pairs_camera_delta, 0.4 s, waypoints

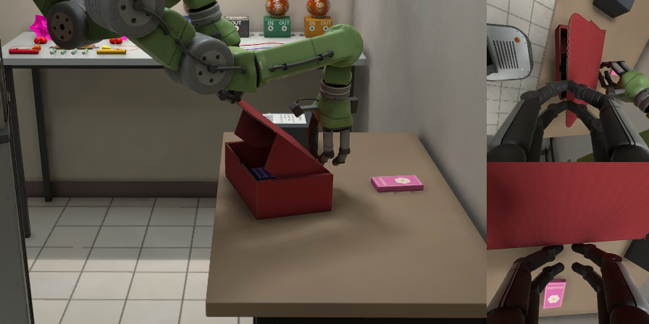R 172 -10 1569, -6 84 55, -30 -53 79, 12, tips 18 -14 147, 18 14 146, -18 13 146, -18 -14 146. L -23 -134 1464, 29 86 41, 92 -38 14, 0, tips 18 5 146, 18 -5 146, -18 -5 146, -18 5 146. Base. Camera 625, 0 -93 -36

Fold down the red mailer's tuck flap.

R: position x=+0 y=+0 z=+1 thumb thumb_x=+0 thumb_y=+0 thumb_z=+0 index index_x=+0 index_y=+0 index_z=+0 middle middle_x=+0 middle_y=+0 middle_z=+0 ring ring_x=+0 ring_y=+1 ring_z=+0 | L: position x=-4 y=+12 z=+4 rotation rx=+3.3 ry=+3.7 rz=-9.8 thumb thumb_x=+0 thumb_y=-4 thumb_z=-2 index index_x=+0 index_y=+5 index_z=-2 middle middle_x=+0 middle_y=+8 middle_z=-4 ring ring_x=+0 ring_y=-9 ring_z=-5 | base forward=+0 left=+0 turn_left=+0.0
